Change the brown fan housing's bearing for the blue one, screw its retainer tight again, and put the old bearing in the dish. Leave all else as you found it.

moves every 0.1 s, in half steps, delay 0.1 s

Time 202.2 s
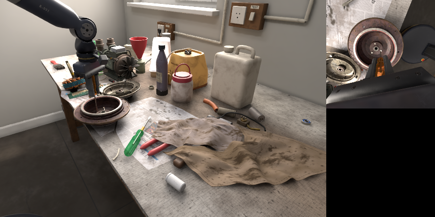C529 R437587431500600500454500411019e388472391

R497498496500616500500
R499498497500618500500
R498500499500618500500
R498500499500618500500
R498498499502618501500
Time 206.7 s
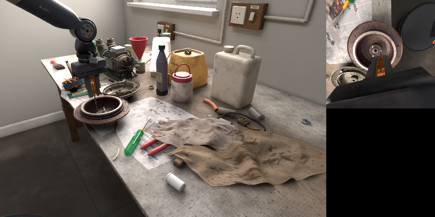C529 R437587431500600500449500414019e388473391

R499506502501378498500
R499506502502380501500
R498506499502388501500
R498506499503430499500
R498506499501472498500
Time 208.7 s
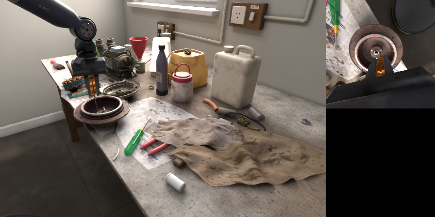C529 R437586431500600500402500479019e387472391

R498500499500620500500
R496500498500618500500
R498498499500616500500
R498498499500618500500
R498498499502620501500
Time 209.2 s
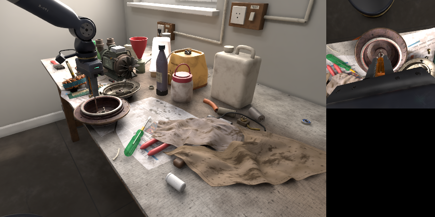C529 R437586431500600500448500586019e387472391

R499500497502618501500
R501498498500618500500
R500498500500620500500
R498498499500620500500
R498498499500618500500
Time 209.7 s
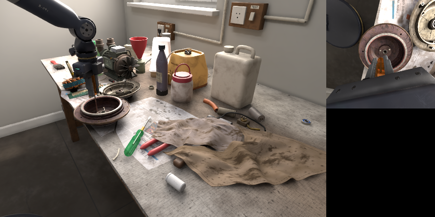C529 R437587431500600500545500589019e387472391

R500498500500618500500
R500498500500618500500
R499498497500618500500
R499498497500616500500
R501500498500618500500
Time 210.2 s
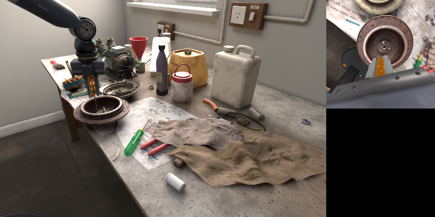C529 R437586431500600500600500499019e387472391

R501500498500610500500
R501504498500570500500
R498508499500516500500
R498506499500454500500
R496504498500406500500
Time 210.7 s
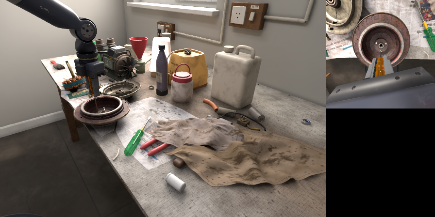C529 R437587431500600500583500444019e388473392

R496504498502384501500
R497504496502378501500
R497504496500380500500
R499504497500380500500
R499504497500380500500
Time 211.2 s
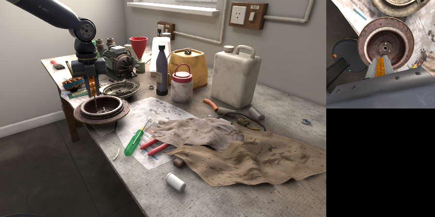C529 R437587431500600500583500556019e388472391

R499504497500380500500
R499504497501378498500
R499504497501378498500
R499506497501378498500
R501506498501380498500
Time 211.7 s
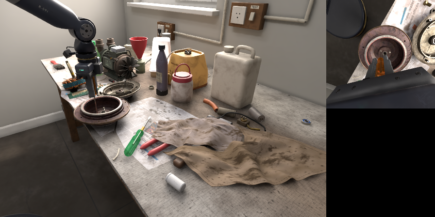C529 R437587431500600500486500599019e388472391

R501504498501380498500
R503504499501378498500
R503504499501378498500
R501504498500378500500
R500504500501380498500
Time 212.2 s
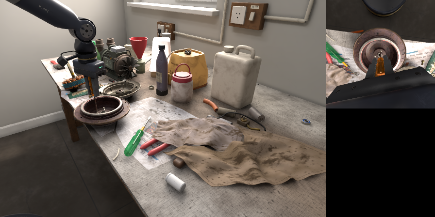C529 R437587431499600500405499530019e388472391

R500504500501380498500
R500504500501380498500
R500506500500378500500
R500506500500378500500
R500506500501380498500
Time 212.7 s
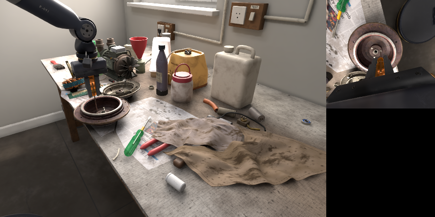C529 R437587431500600500432499427019e388472392

R500506500503380499500
R500506500502380501500
R499506502501380498500
R497506501501388498500
R498506499501428498500
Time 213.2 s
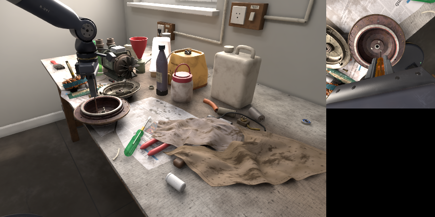C529 R437587431500600500534500406019e388472392

R500506500502474501500
hold
hold
hold
R498500499
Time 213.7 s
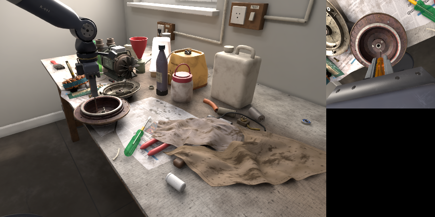C529 R437587431500600500544500410019e388473392

R498494499501506498500
R499494497501548498500
R499496497500594500500
R499498497502614501500
R501498498500618500500
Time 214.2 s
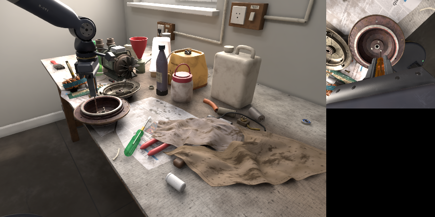C529 R437586431500600501487501401019e387472391

R499498497499620502500
R498498499500616500500
R499498497500618500500
R499498497500618500500
R499498497500620500500
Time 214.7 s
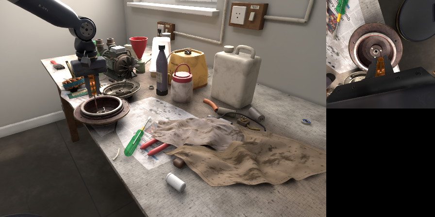C529 R437586431500600500405500468019e387472391

R496498498500620500500
R496498498502618501500
R498498499502616501500
R498498499500618500500
R498500499499618502500
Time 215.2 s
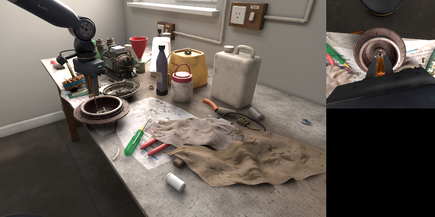C529 R437586431500600500430500572019e387472391

R498500499500620500500
R501498498500620500500
R498498499500618500500
R498498499502618501500
R498498499500618500500
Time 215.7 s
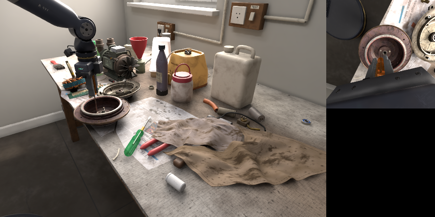C529 R437586431500600500524500597019e387472391

R501498498500618500500
R500500500500616500500
R500498500500620500500
R501498498500618500500
R501498498500616500500
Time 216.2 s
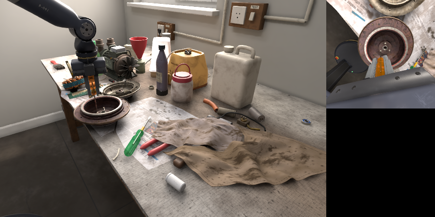C529 R437586432500600500600500510019e387472391

R501500498500618500500
R501500498500610500500
R499504497500568500500
R498508499500516500500
R498506499500454500500
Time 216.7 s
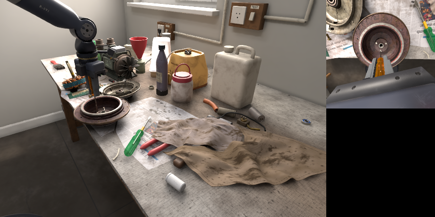C529 R437587431500600500580500440019e388472391

R498504499500406500500
R498504499501386498500
R498504499501380498500
R499504497500380500500
R499504497500380500500
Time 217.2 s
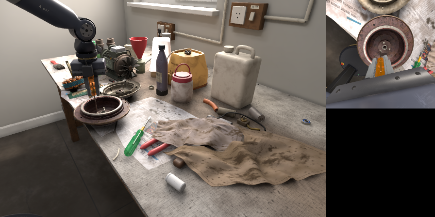C529 R437587432500600500597500526019e388472392

R499504497502380501500
R499504497501378498500
R499504497501380498500
R501504498501380498500
R501504498500380500500
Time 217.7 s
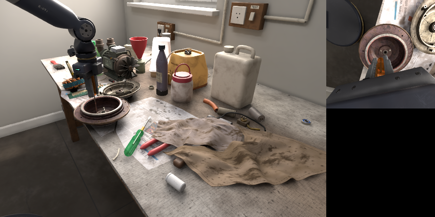C529 R437587431500600500508500600019e387472391

R501504498500380500500
R501504498501378498500
R501504498501380498500
R503504499501380498500
R502504501500380500500
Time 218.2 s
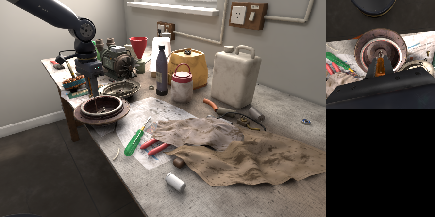C529 R437587431500600500414500551019e388472391

R500504500500380500500
R500504500501380498500
R500504500503378499500
R500504500502378501500
R500504500500378500500
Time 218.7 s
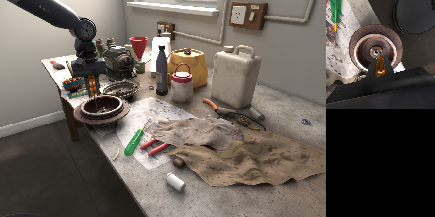C529 R437587431499600500417500444019e388472391

R500504500501380498500
R500504500503380499500
R500504500503380499500
R500504500501378498500
R499504502501386498500
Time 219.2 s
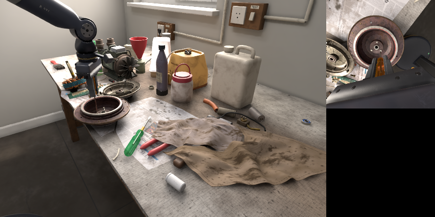C529 R437587431500600500503500400019e388472391

R500504500501430498500
hold
hold
hold
hold
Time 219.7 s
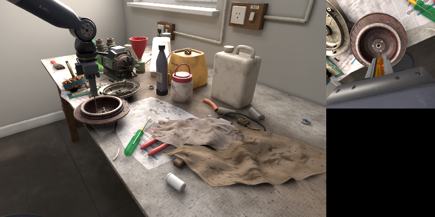C529 R437587431500600500543500410019e388472391

R500498500
R500494500500506500500
R499494497500548500500
R499496497502594501500
R499498497502614501500
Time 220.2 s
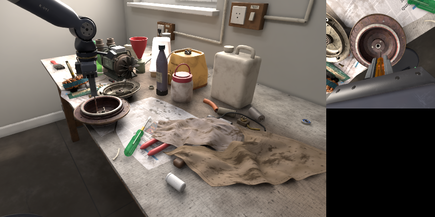C529 R437586431500600500519500402019e387472391

R499498497500616500500
R499498497500616500500
R499498497500618500500
R499498497499620502500
R499498497499618502500
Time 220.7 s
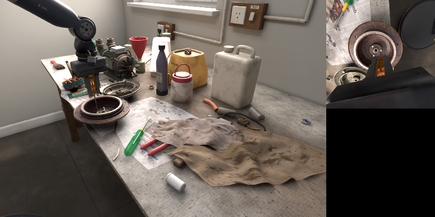C529 R437586431500600500421500439019e387472391

R499498497500618500500
R498498499500618500500
R498498499500618500500
R498500499500616500500
R498500499500618500500
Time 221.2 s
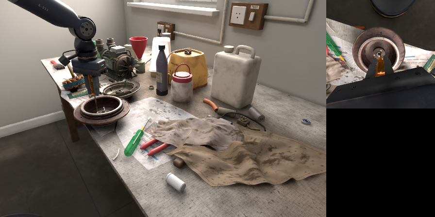C529 R437586431500600500416500555019e387472391

R498498499502618501500
R498498499502620501500
R499498497500618500500
R498498499500618500500
R498498499500618500500
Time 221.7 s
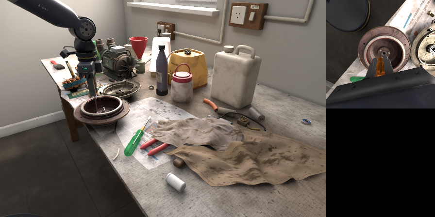C529 R437586431500600500513500599019e387472391

R498500499500618500500
R500500500502620501500
R501498498502618501500
R501498498500616500500
R501498498500618500500
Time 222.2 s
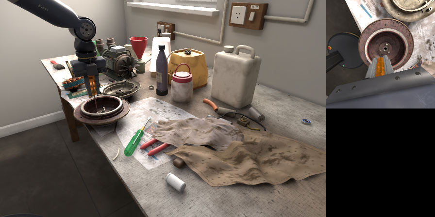C529 R437586431500600501595500531019e387472391

R498498499500618500500
R499498497500618500500
R499498497500610500500
R501504498500568500500
R500508500500516500500
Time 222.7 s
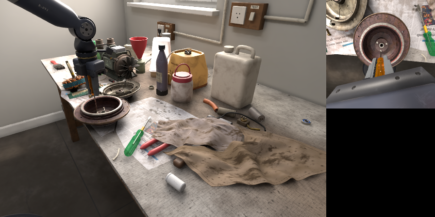C529 R437586431500600500582500442019e387472391

R498506499500454500500
R498504499500406500500
R498504499500384500500
R499504497500380500500
R499504497500380500500
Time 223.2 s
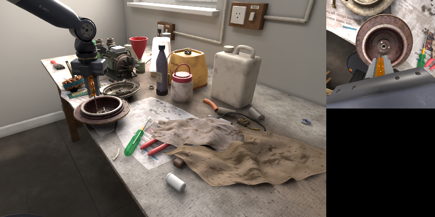C529 R437587432500600500599500515019e388472392

R499504497500380500500
R499504497501380498500
R499504497501380498500
R499504497500380500500
R501504498500378500500
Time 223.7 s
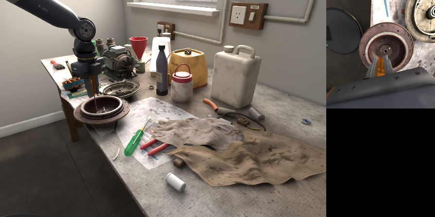C529 R437587431500600500541500591019e387472391

R501504498501378498500
R501504498501380498500
R501504498501378498500
R501504498500380500500
R501504498500380500500
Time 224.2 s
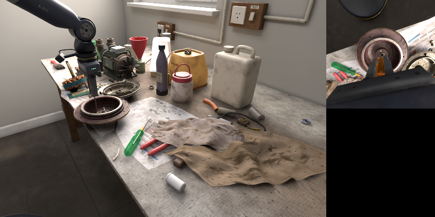C529 R437587431500600500435500576019e387472391

R501504498501380498500
R501504498501380498500
R503504499501378498500
R502504501501380498500
R502504501501380498500
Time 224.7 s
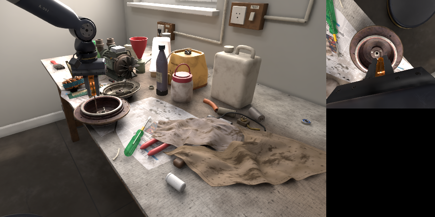C529 R437587431500600500407500464019e388472391

R500504500501378498500
R500506500503378499500
R500506500503380499500
R500506500501380498500
R499506502501378498500
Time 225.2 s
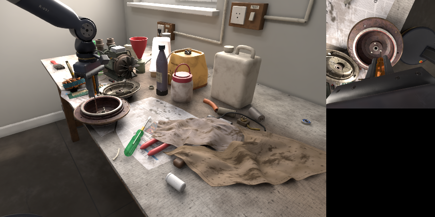C529 R437587431500600500492500400019e388472391

R499506502500388500500
R500506500500430500500
R500506500503472499500
hold
hold
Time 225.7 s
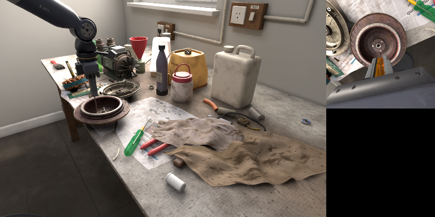C529 R437587431500600500544500410019e388472392

R500500500
R500494500501506498500
R498494499500548500500
R498496499502594501500
R499498497502614501500
R500498496500618500500
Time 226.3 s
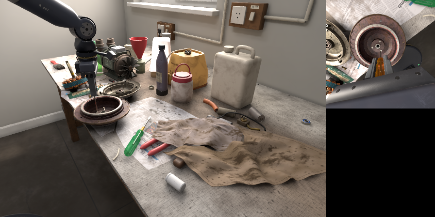C529 R437586431500600501498501400019e387472391

R499498497499618502500
R499498497499618502500
R499498497500616500500
R499498497500618500500
R498498499500618500500
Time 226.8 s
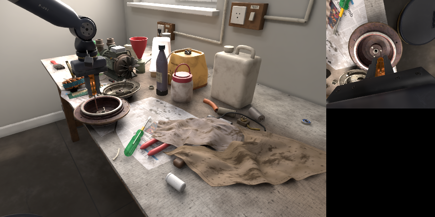C529 R437586431500600500409500458019e387472391

R498498499500620500500
R496500498500618500500
R497500496500616500500
R498498499502618501500
R500498500502618501500
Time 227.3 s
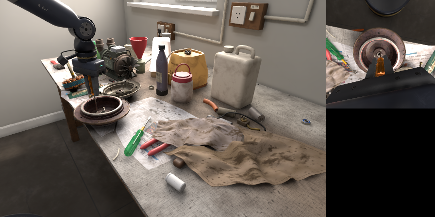C529 R437586431500600500416500555019e387472391

R498498499499618502500
R498498499499618502500
R500498500500620500500
R501498498500618500500
R499498497500618500500
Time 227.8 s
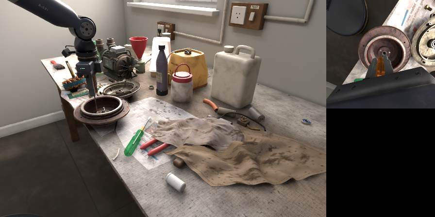C529 R437586431500600500524500597019e387472391

R498498499500618500500
R500498500500620500500
R500500500500618500500
R499500497500618500500
R499498497500618500500
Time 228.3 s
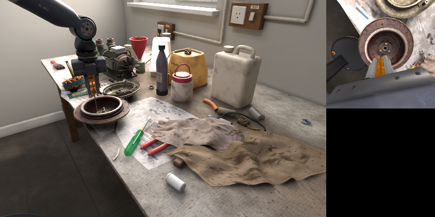C529 R437586432499600500595500531019e387472391

R501496498500616500500
R501498498500608500500
R499504497500568500500
R499510497500518500500
R498508499500454500500
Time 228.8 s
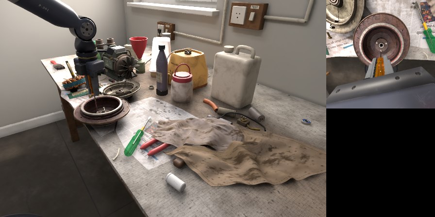C529 R437586431500600501580501440019e387472391

R498504499501406498500
R498504499501384498500
R498504499501378498500
R498504499500380500500
R499504497500380500500
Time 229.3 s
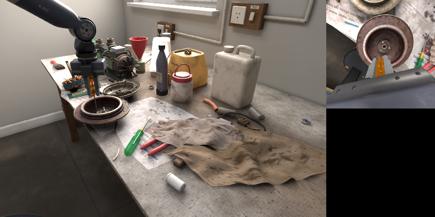C529 R437587431500600500597500526019e387472391

R499504497501380498500
R499504497501378498500
R500504500500378500500
R501504498500380500500
R501504498501380498500
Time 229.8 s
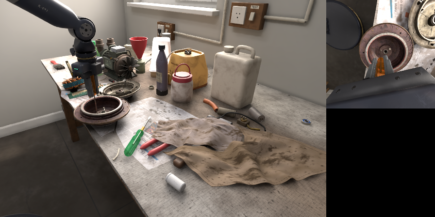C529 R437587431500600500530500595019e387472391

R501504498503380499500
R500504500500380500500
R500504500500380500500
R500504500501378498500
R500504500503378499500
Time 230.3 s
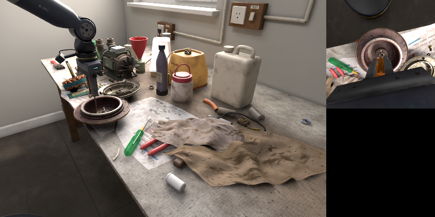C529 R437587431500600500420500560019e387472391

R500504500502380501500
R500504500500380500500
R500504500501378498500
R500504500501378498500
R500504500500380500500
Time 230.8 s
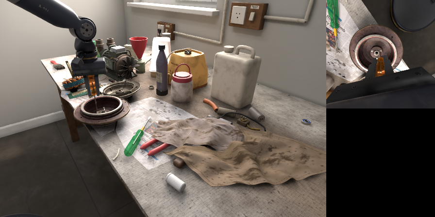C529 R437587431500600500411500454019e388472391

R500504500500378500500
R500504500503380499500
R500504500503382499500
R500504500501380498500
R500504500501388498500
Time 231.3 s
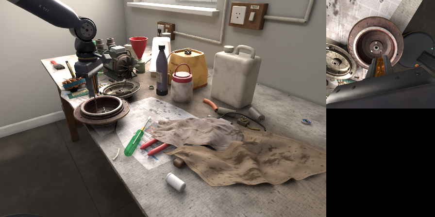C529 R437587431500600500492500400019e388472391

R498504499500428500500
R500504500500472500500
hold
hold
R498498499
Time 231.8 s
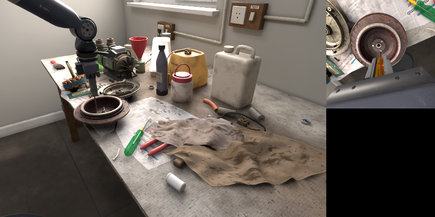C529 R437587431499600500544500410019e388472391

R498494499501506498500
R499494497501548498500
R499496497500594500500
R501498498502614501500
R501498498502618501500
